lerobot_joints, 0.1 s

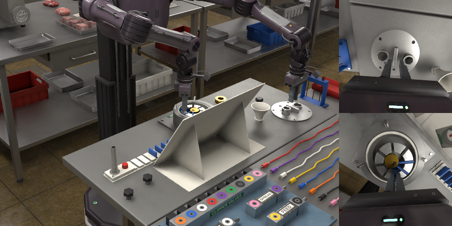R joints 90 7 -115 103 -66 -6 -40, 356 16 83, 0 0 -100, 70 -71 0, 5. L joints 80 38 -108 36 -69 14 -86, 589 450 70, 0 0 -100, 3 -100 0, 21. Torso joints 844. Base. Camera 1596 -1192 1013, -65 59 -49, 67 75 1
{"right_j1.pos": 90.1, "right_j2.pos": 7.4, "right_j3.pos": -114.9, "right_j4.pos": 103.3, "right_j5.pos": -65.6, "right_j6.pos": -5.8, "right_j7.pos": -39.7, "right_grip.pos": 4, "left_j1.pos": 80.4, "left_j2.pos": 38.1, "left_j3.pos": -107.8, "left_j4.pos": 36.2, "left_j5.pos": -68.9, "left_j6.pos": 14.0, "left_j7.pos": -86.4, "left_grip.pos": 19, "t1.pos": 844.0, "forward.pos": 0.0, "left.pos": 0.0, "turn_left.pos": 0.0}

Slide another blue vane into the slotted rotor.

{"right_j1.pos": 89.9, "right_j2.pos": 7.3, "right_j3.pos": -115.1, "right_j4.pos": 103.1, "right_j5.pos": -65.4, "right_j6.pos": -6.1, "right_j7.pos": -39.9, "right_grip.pos": 0, "left_j1.pos": 80.4, "left_j2.pos": 38.1, "left_j3.pos": -107.8, "left_j4.pos": 36.2, "left_j5.pos": -68.9, "left_j6.pos": 14.0, "left_j7.pos": -86.4, "left_grip.pos": 19, "t1.pos": 844.0, "forward.pos": 0.0, "left.pos": 0.0, "turn_left.pos": 0.0}
